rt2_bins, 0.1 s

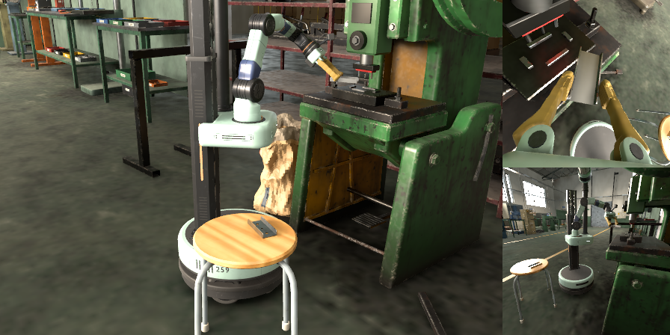R 360 205 768, 74 -16 -66, -21 -98 1, 43. Camera 305 -1566 1046, -14 93 -35, 99 15 0

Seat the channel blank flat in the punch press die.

0 132 131 126 128 127 128 171
